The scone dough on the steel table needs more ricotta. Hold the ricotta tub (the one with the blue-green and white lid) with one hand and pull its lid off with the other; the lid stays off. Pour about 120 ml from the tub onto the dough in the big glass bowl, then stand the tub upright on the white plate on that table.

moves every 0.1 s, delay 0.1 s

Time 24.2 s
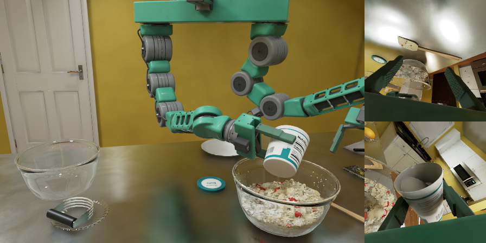C517 R566566407576510436482409464068e487577535 L625588449455584470556500417104e594568533

hold
hold
R501499500498500501500
R501498501495500503500
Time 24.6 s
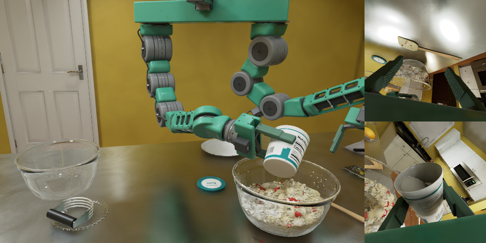C517 R566566407576510436482409464068e487577535 L625588449455584470556500417104e594568533

R501497502491500504500
R501496502489500505500
R502496503487500506500
R502495503487500506500
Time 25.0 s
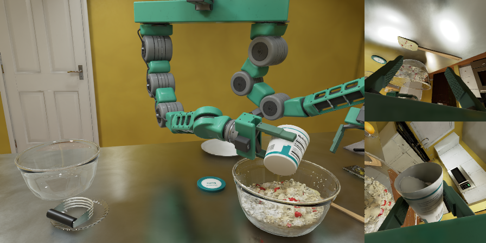C517 R566565407576508435487405472068e487578536 L625588449455584470556500417104e594568533

R502496503489500505500
R501498502493500504500
R501497501496500502500
R500498500
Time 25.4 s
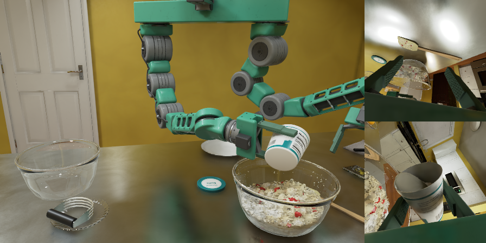C517 R567564408576504435493401486068e487579537 L625588449455584470556500417104e594568533

hold
hold
hold
hold
